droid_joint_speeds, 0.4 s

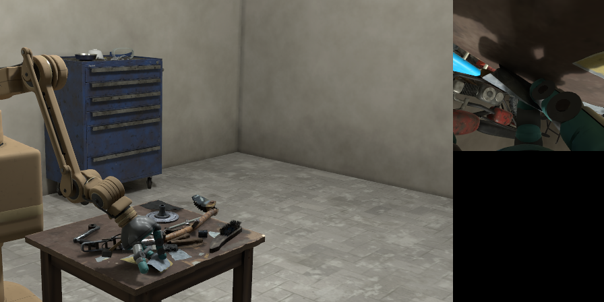R joints 77 77 154 19 53 -120, 245 -704 630, 39 -53 -76, 81 59 0, 58, tips 0 -94 110, 11 7 121, -9 5 120. Torso joints 20. Camera -617 -1948 1262, 65 73 -22, 75 -66 3

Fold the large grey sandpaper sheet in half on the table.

[0.01, -0.04, 0.04, 0.01, 0.00, -0.01, 0.69, 0.000, 0.035, 0.001, 0.008, 0.003, -0.003, 0.000, 0.000, 0.000, 0.000]
